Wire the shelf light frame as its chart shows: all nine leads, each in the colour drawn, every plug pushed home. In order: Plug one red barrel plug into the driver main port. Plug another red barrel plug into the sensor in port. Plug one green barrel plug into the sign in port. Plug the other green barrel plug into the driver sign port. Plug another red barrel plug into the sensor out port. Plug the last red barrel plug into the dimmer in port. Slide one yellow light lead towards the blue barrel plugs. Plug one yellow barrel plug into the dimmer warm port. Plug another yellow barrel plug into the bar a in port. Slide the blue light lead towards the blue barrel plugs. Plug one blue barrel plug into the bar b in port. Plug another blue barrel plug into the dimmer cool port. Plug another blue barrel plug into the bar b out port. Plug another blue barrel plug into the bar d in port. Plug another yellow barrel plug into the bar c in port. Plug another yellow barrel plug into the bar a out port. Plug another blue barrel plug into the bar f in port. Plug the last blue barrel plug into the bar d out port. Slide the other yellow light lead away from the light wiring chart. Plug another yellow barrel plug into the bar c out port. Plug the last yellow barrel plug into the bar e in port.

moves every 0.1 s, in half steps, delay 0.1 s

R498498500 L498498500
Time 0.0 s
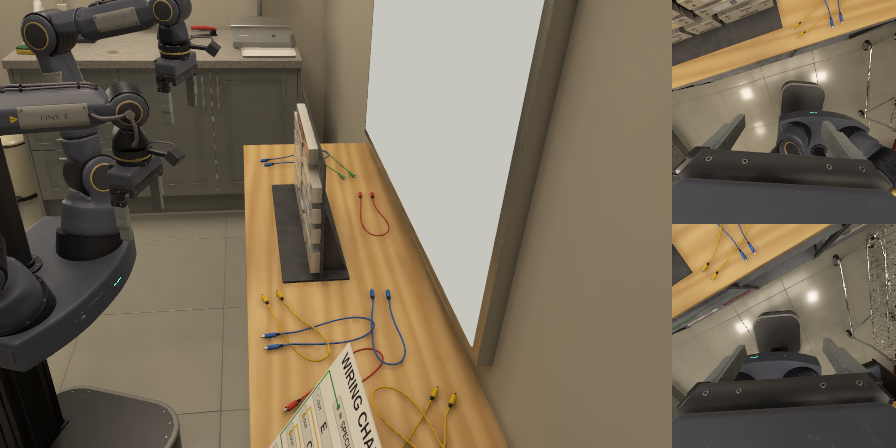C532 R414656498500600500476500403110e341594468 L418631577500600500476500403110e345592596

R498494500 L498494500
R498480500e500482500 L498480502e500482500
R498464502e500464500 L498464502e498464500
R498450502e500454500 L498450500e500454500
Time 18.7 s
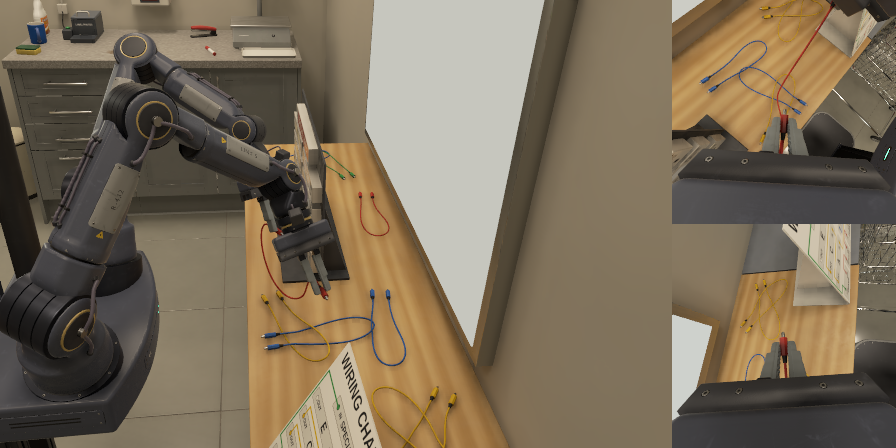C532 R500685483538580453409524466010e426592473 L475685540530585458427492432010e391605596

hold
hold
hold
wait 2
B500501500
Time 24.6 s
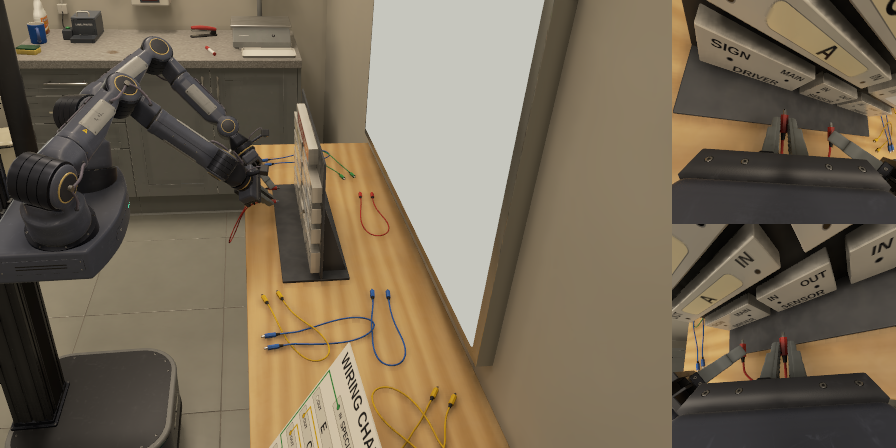C532 R464727651552571546509549413010e371638621 L463729676562571466510450414010e370637716

R535510512 L527506495
R528504503 L520502499500498498500
R524500501 L518500498
R514500500 L512498500
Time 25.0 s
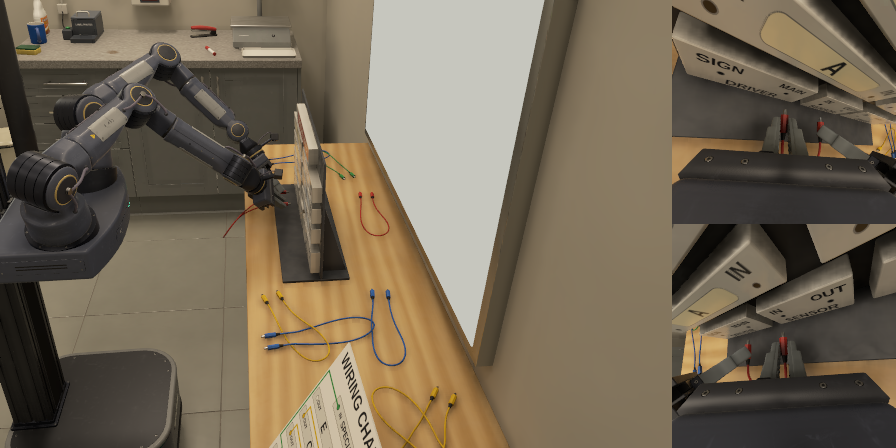C532 R472731655552571548511550414010e379642619 L470731675562571466511450414010e375641714

R504498499
hold
hold
hold
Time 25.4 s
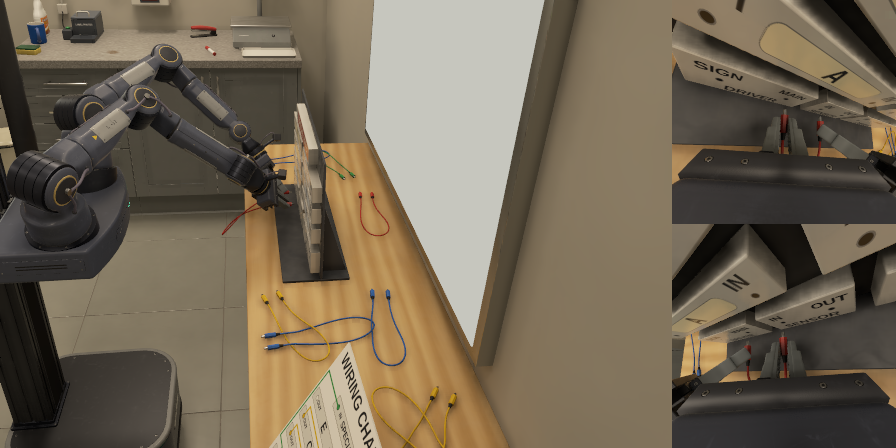C532 R474731655552571548511550414010e381643619 L472731675562571467511450414010e376641714

R508498499 L506498499
R516498498500500502500 L514496498500500502500
R518498498 L518496498
R516498498 L516498500
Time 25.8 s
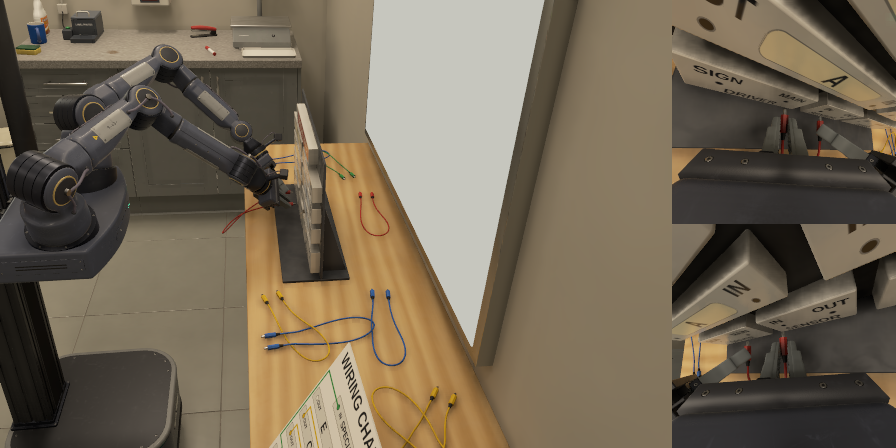C532 R476731656552571548511550414010e383643618 L473731675562571466511450414010e377642713

R514498500 L514498500
R514496500e508512497 L514496500
R516496500e508512497 L514496500
R518496500 L518496502
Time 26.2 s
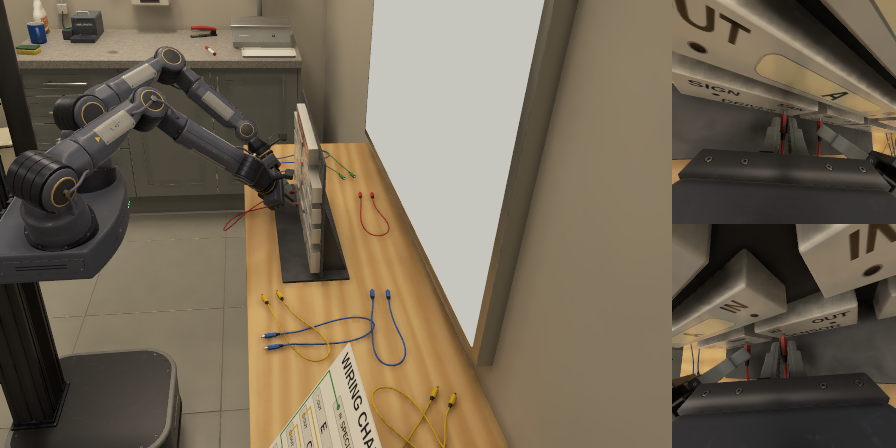C532 R479731656551572548511550414010e386644616 L476731676561572466511450414010e379643712

R522494501 L520494502
R524494501 L522494503
R520494501 L522494503
R520494501 L518494502
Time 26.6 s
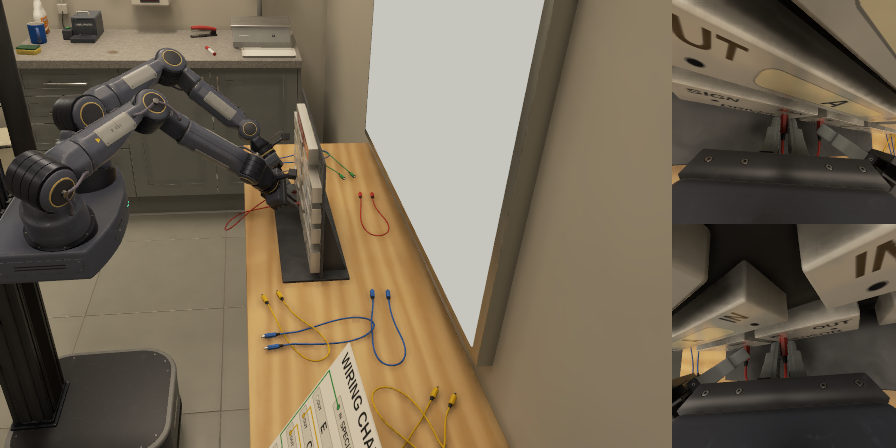C532 R480731656549573548511550414010e388644615 L478731676560572466511450414010e380644711

hold
hold
R512494500502502496500 L510494501500498496500
R506496499500502498500 L504496499500498498500
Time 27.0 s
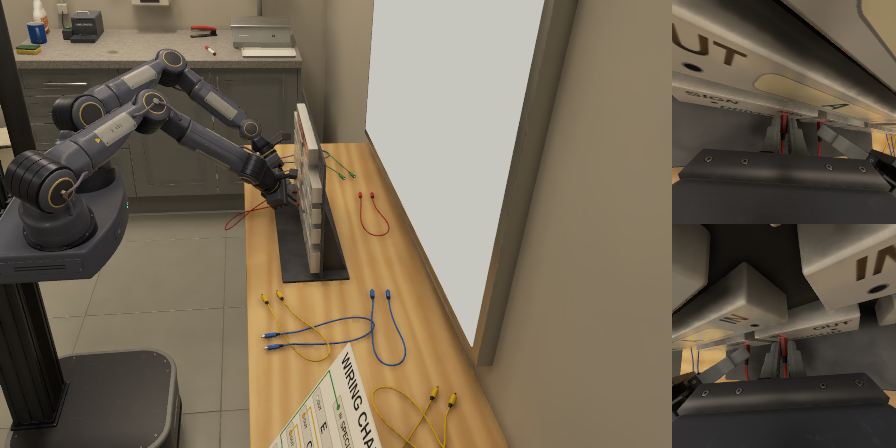C532 R480731656549573548511550414010e389644615 L478731676560573465511450414010e381644711

R500498498500500498500 L500496498500500498500
R496498498500500498500 L496498498
R496498498
R496498498 L496498498500500500500
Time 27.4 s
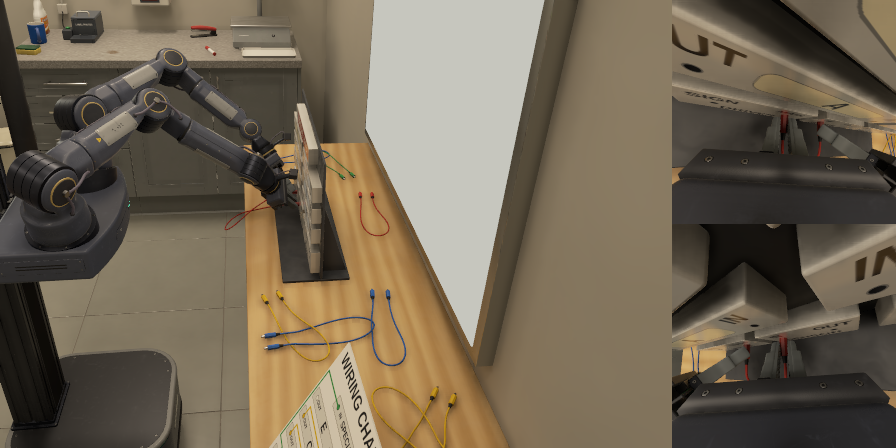C532 R480731656549573548511550414010e388643615 L478731676560572465511450414010e380644712

hold
hold
hold
hold
R504496499
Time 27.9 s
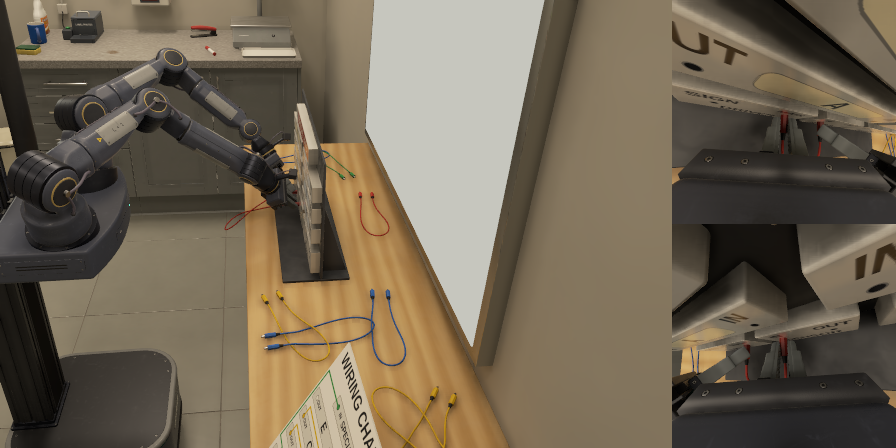C532 R480731656549573548511550414010e388643615 L478731676560572465511450414010e380644712

R514496500502502498500
R520494499502502496500
R526494499501502494500
R526494499
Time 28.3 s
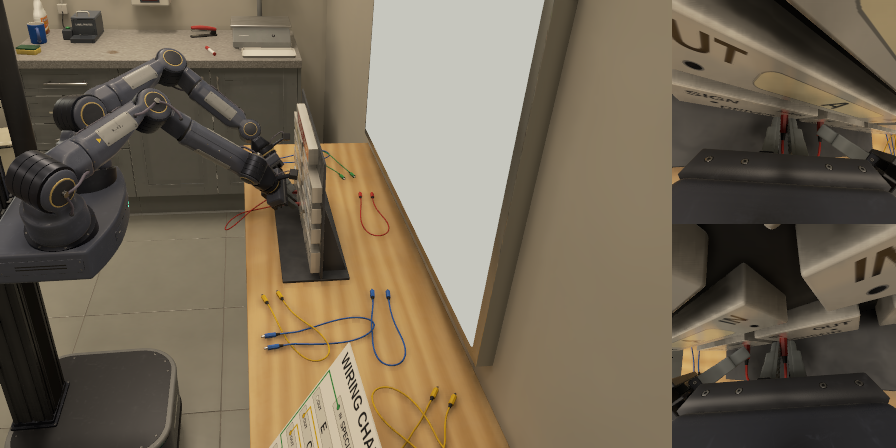C532 R480731656548573548511550414011e389644615 L478731676560572466511450414010e380644711

R526494501
L494498497
R520494499503504492500
hold
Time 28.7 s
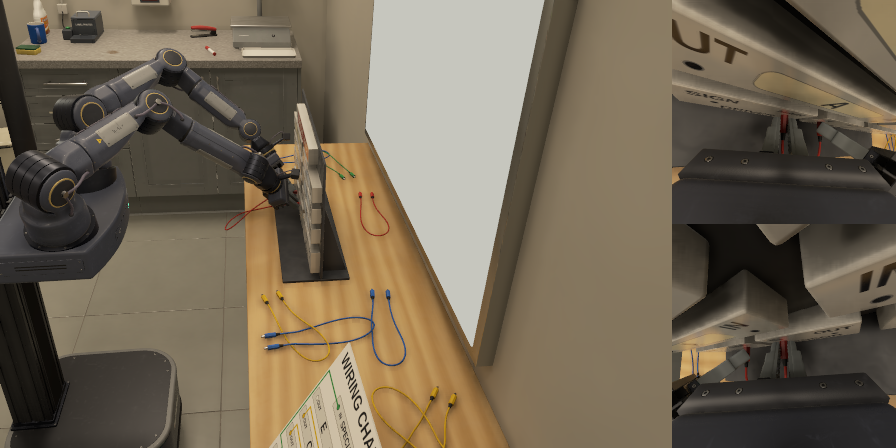C532 R481731656548573548511550414011e390644614 L478731676560572466511450414010e380644711

hold
hold
R512494500500502496500
R506496499500502498500
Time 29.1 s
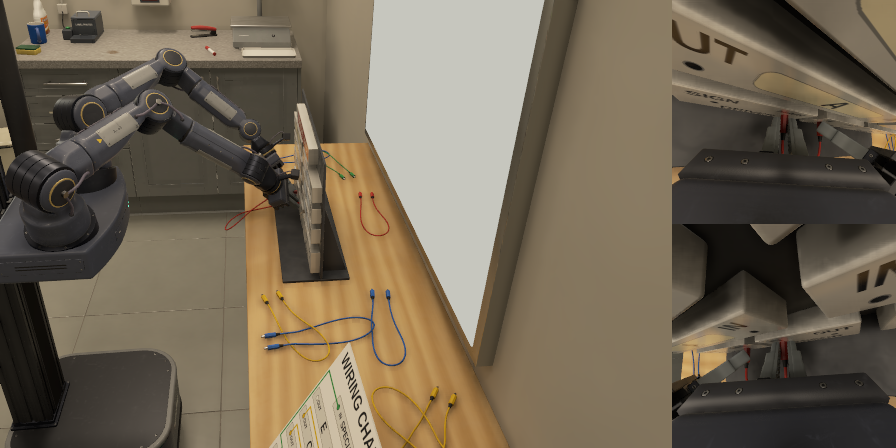C532 R482731656549572548511550414010e390644614 L478731676560572465511450414010e380644711

R500496498502500498500e496506503
R496498498502500500500
hold
R496498498
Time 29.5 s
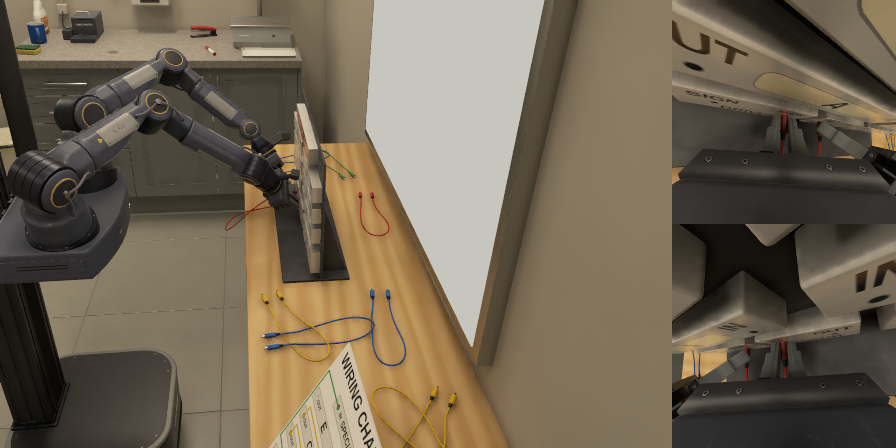C532 R482731656549572549511550414010e389644615 L478731676560572465511450414010e380644712

hold
hold
R498498498
R498498498500500500510
R500498498500500500509
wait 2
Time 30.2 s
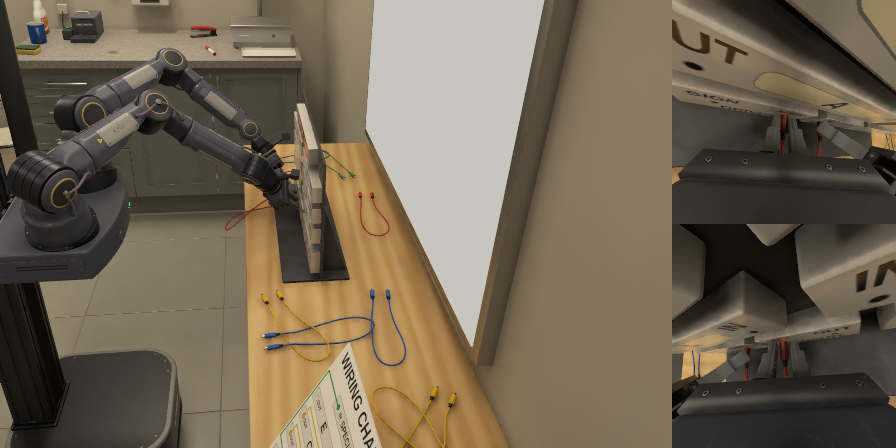C532 R482731656549572548510550414021e389644615 L478731676560572465511450414010e380644712

R498498498
R494498497500500496500
R488498497501502494500
R486498496501502494500
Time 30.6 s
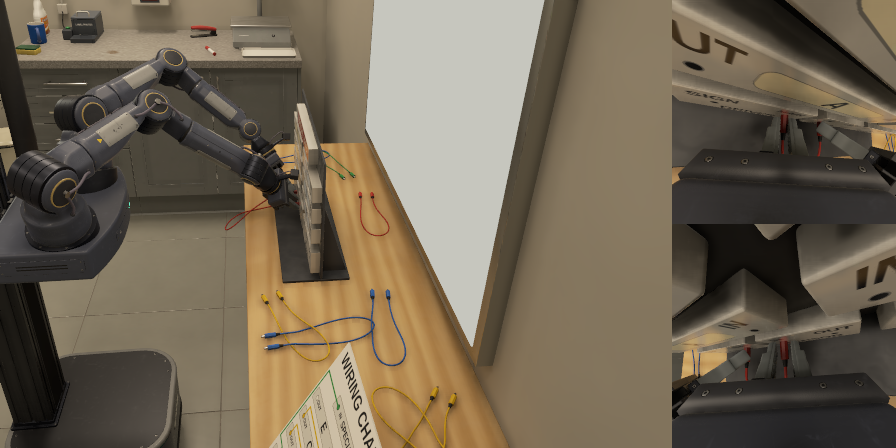C532 R481731656550572549511550414019e388644615 L478731676560572465511450414010e380644712

R490496497501502494500
R495498495
hold
hold
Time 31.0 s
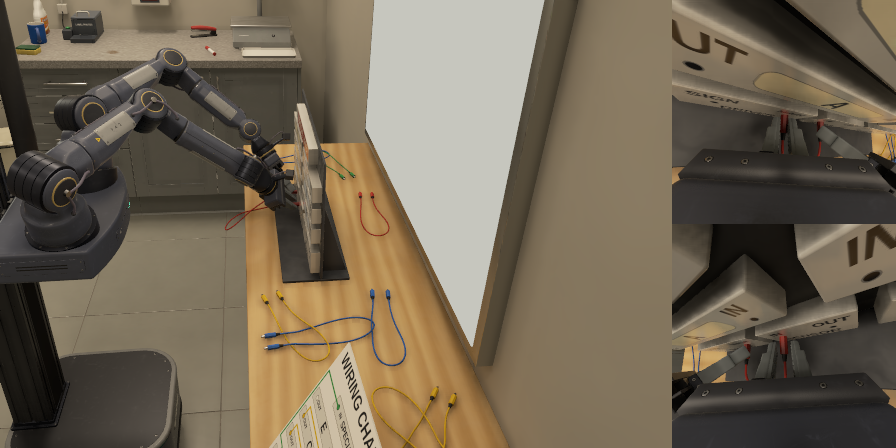C532 R480731656553570548512550414019e385644617 L478731676560572465511450414010e380644712

R498496498500500500481
hold
hold
hold
hold
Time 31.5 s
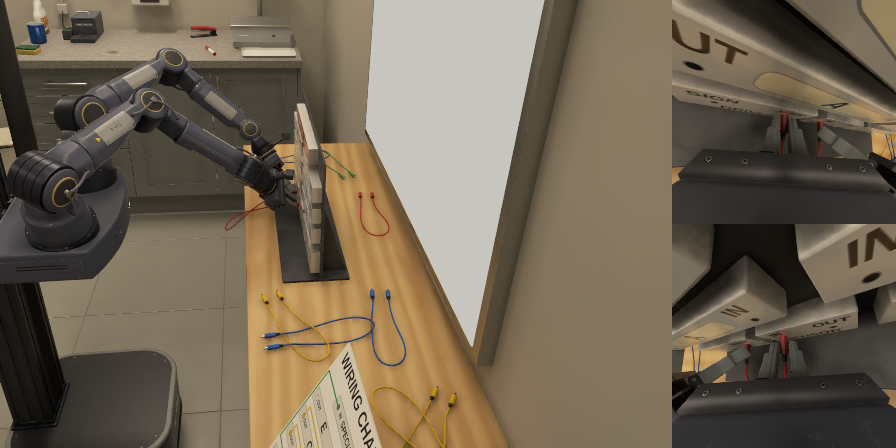C532 R480731656553570548512550414014e385644617 L478731676560572465511450414010e380644712

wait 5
R502496498
R506496499
R510496497
R512494498
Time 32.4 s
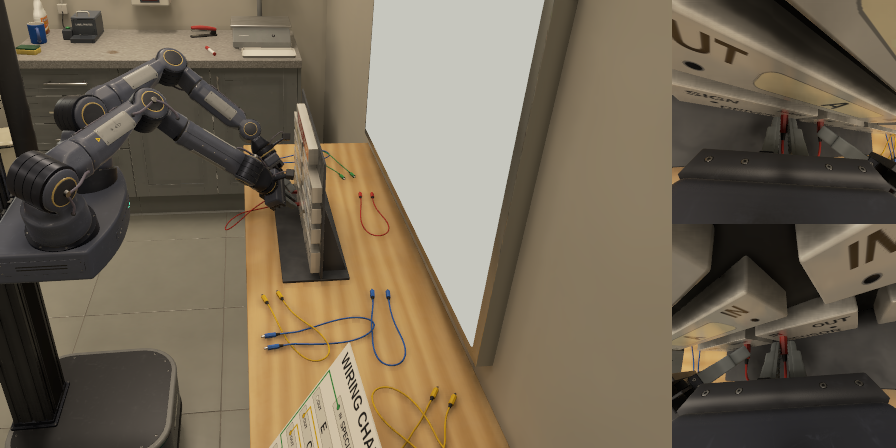C532 R480731656552571548512550414011e386644616 L478731676560572465511450414010e380644712

R514494498
R516494498
R518494498
R520494499
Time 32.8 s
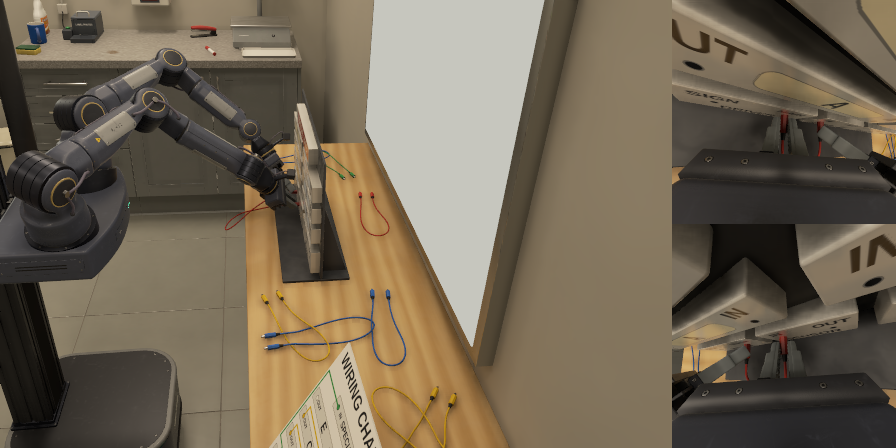C532 R480731656551571548512550414011e387644616 L478731676560572466511450414010e380644712

hold
hold
R514494498
R506496499500502498500
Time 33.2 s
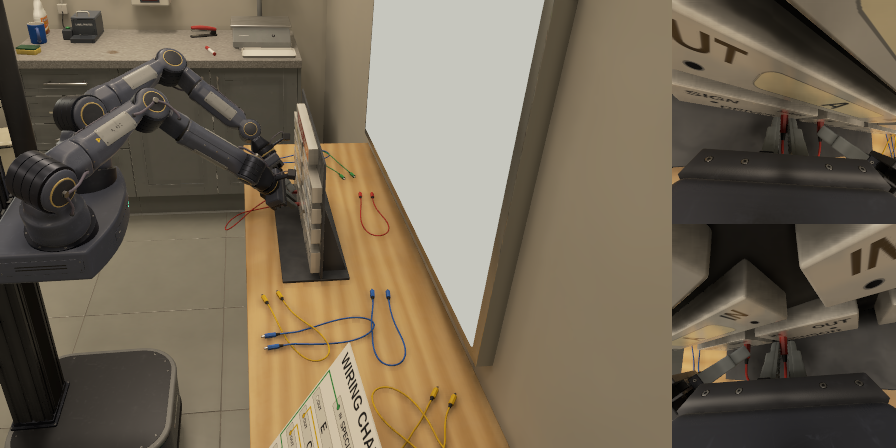C532 R480731656550572548512550414011e388643615 L478731676560572466511450414010e380644711

R500498498
R496498498500500498500
R494498497
hold
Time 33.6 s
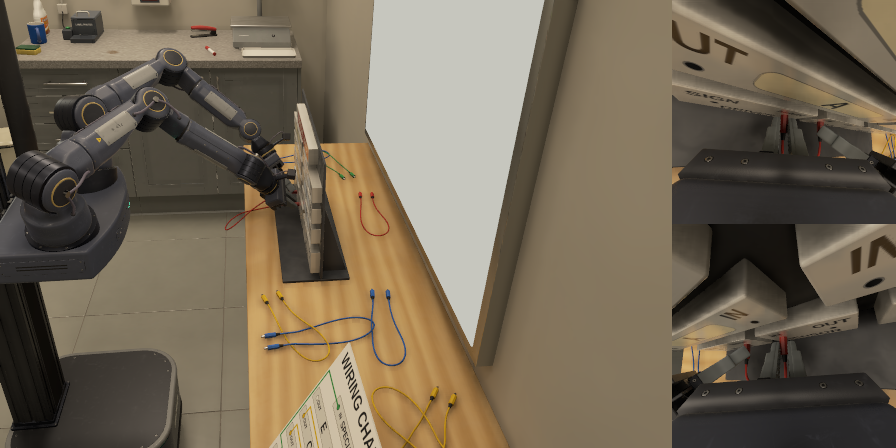C532 R480731656551571548511550414011e387643615 L478731676560572465511450414010e380644712

hold
R496498498500498502520 L496498498500500500520
hold
R496498498502500500500
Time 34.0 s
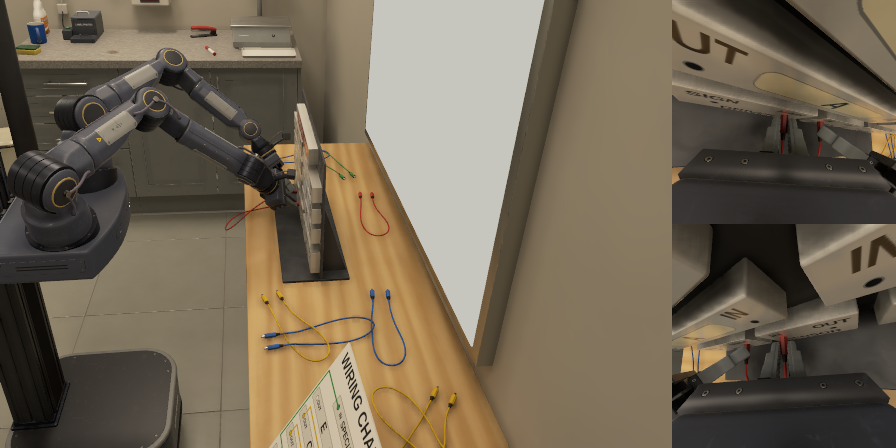C532 R480731656550572548512550414010e387643615 L478731676560572465511450414010e380644712

hold
hold
hold
R497498496 L498496498
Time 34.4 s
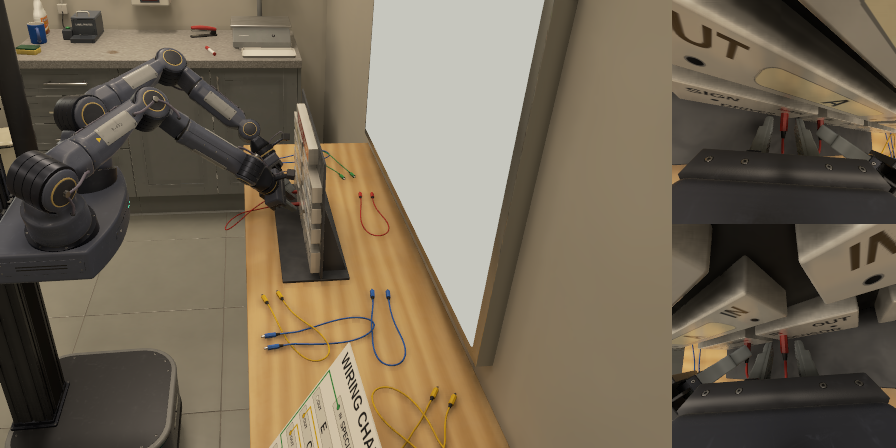C532 R479731656550571549512550414030e387643615 L477731676560572465511449414030e380644712

R487492492e485496506 L486490500502500500500
R475484489498500500500 L469482504
R468480486496500500500 L459478505506500501500
R464478481494500499500 L455472506510500501500
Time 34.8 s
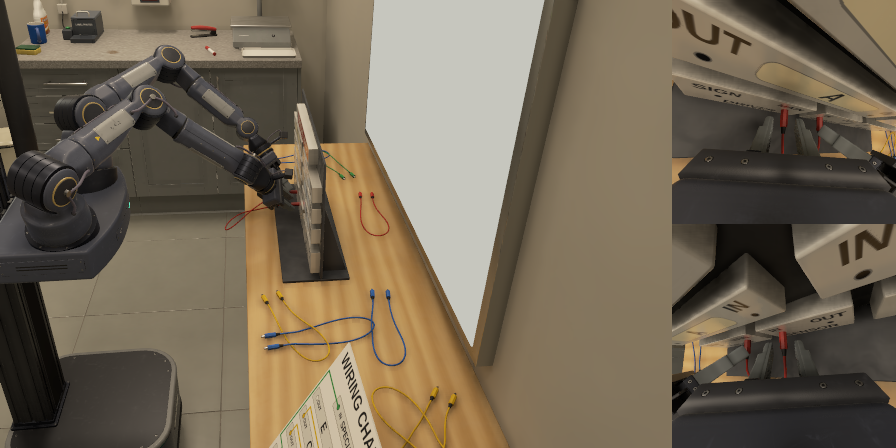C532 R477730654550572548512550414030e384641617 L475729676560573466511450414030e377641712

R457472476488500499500 L442462511518500502500
R447464471482500498500e446458509 L428448515524500503500
R434456466478500497500e430452509 L431428505524504501500
R429452459478500497500e423446502 L444412493520506500500
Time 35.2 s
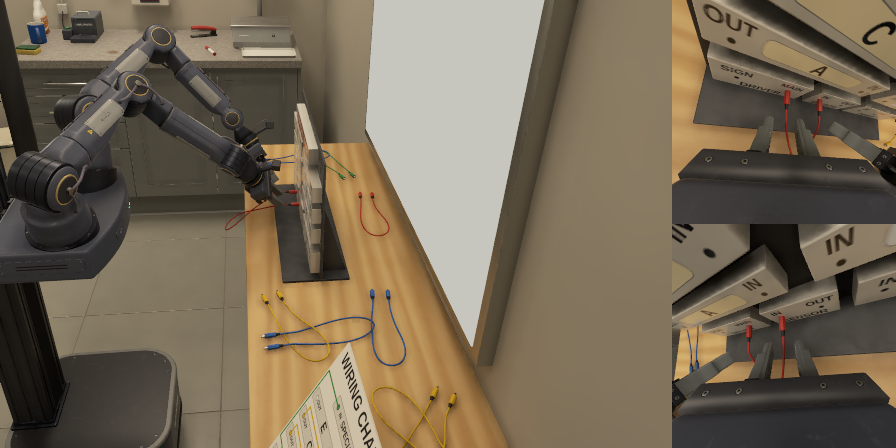C532 R468724650551575542512542410030e375633618 L462721679559577475512461409030e372623708

R429456459484500498500e428450497 L464406479512508500500
R435468460e440460495 L482410469506510497500
R453480470496500500500e458474497 L493434473
R472488482e474488499 L498456482502504498500
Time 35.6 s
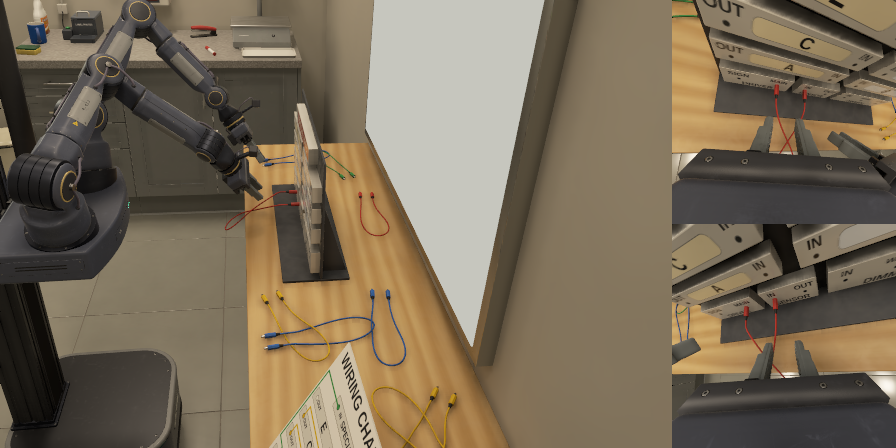C532 R454715642552578534513532406030e360623618 L454703676558579480507471405030e363604700

R487494490e490494499 L499478490
R495498495 L499492496500502500500
hold
L498498498
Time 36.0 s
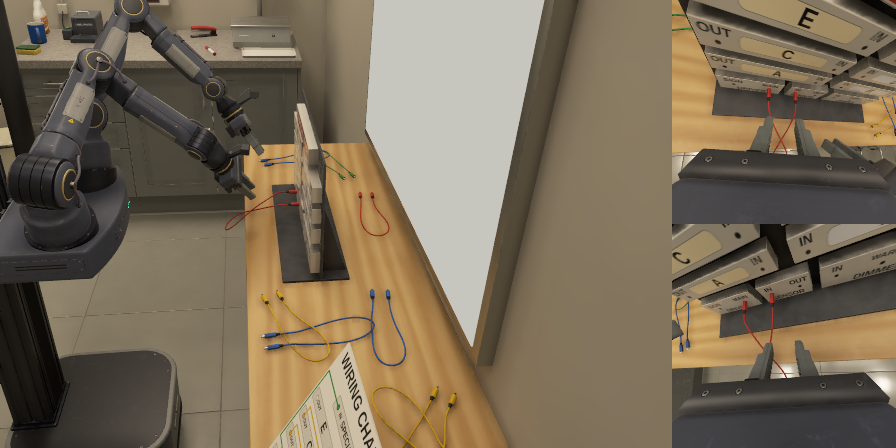C532 R450714640553578533513531406030e356621618 L454697674559578479505471404030e361601698

hold
hold
B501502500
B503507500
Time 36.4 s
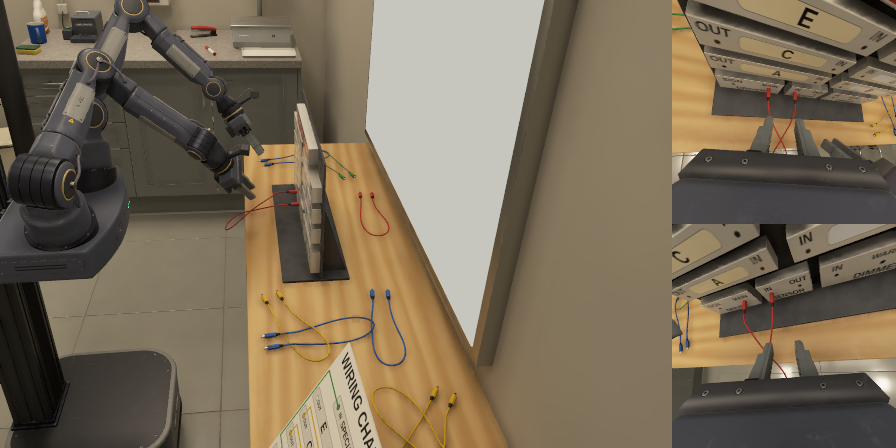C532 R450714640552578533513531406030e356621618 L454697674558578479505471404030e361601699

B505514500
B508522500
B511529500
B514536500
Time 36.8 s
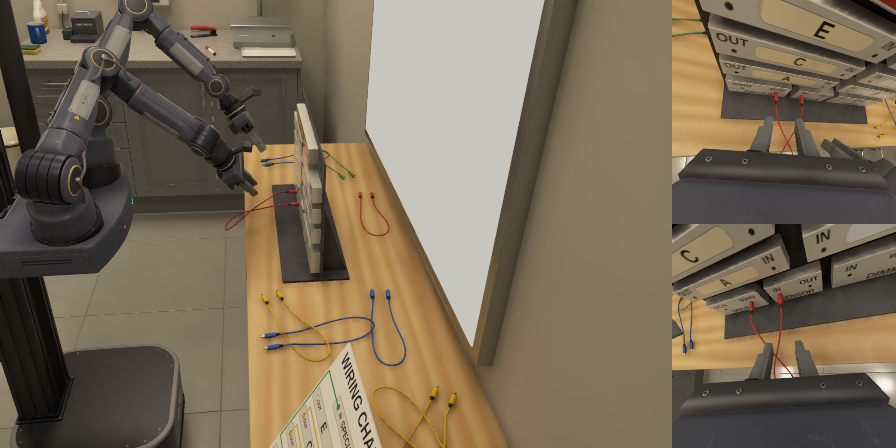C532 R452714647552578533513531406030e358621623 L456697681558578479505471404030e362601705

B516543500
B518549500
B520552500
B522558500
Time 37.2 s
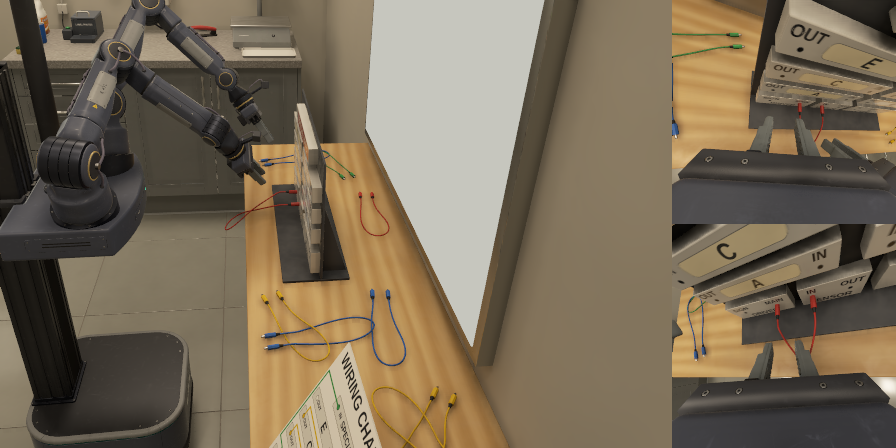C532 R456714667552578533513531406030e362621642 L460697701558578479505471404030e366601723

B523561500
B524564500
B525566500
B525566500
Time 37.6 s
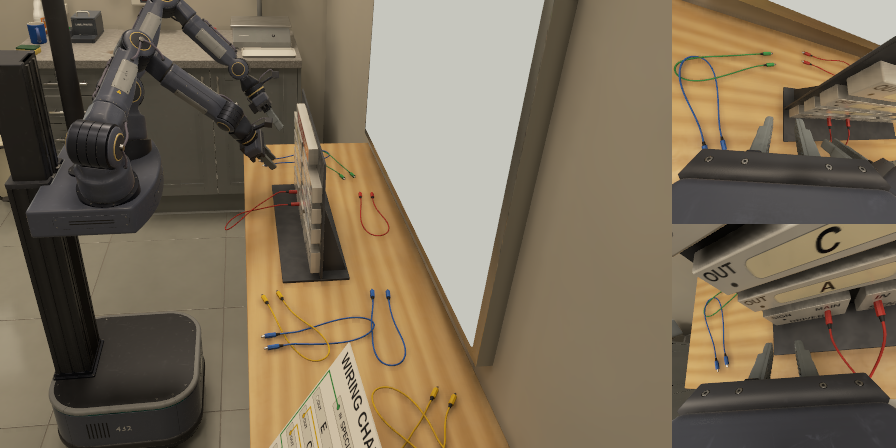C532 R463714695552579533513531406030e368621669 L467697729558578479505471404030e372601750

B525568499
B525567499
B525565500
B524562501
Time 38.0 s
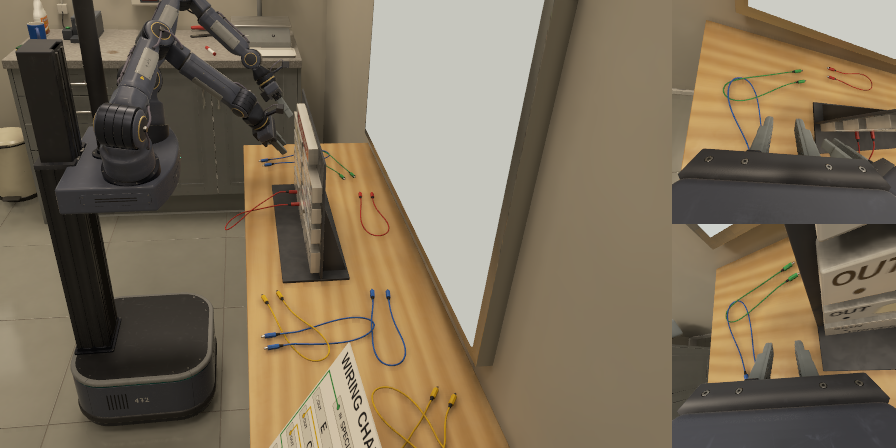C532 R469714725552579533513531406030e375621699 L474697759558578479504471404030e379601780

B522560500
B520555500
B519551500
B518546500
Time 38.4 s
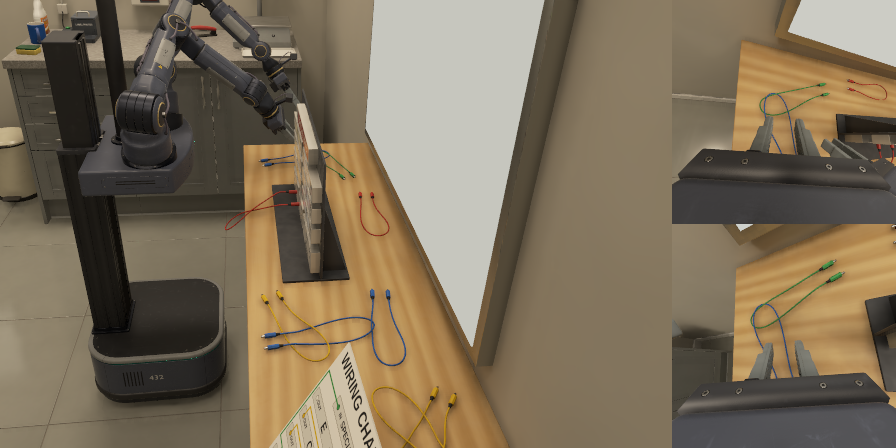C532 R475714750552578533513531406030e381621726 L479697785558578479504471404030e385601806

B515539500
B512533500
B509525500
B507518500
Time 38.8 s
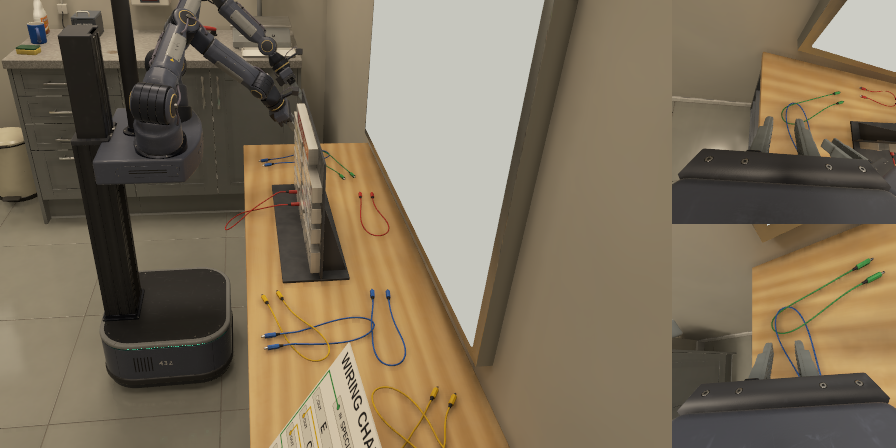C532 R479714767552579533513531406030e385621744 L483697801558578479504471404030e389601824

B504510500
hold
hold
hold
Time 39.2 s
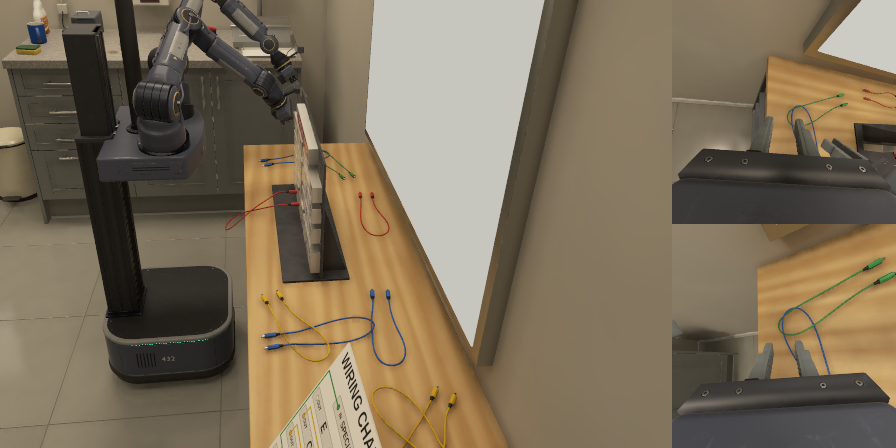C532 R480714771552578533513531406030e386621749 L484697805558578479504471404030e391601830

hold
hold
Re518482488 L498498498
Re536460472
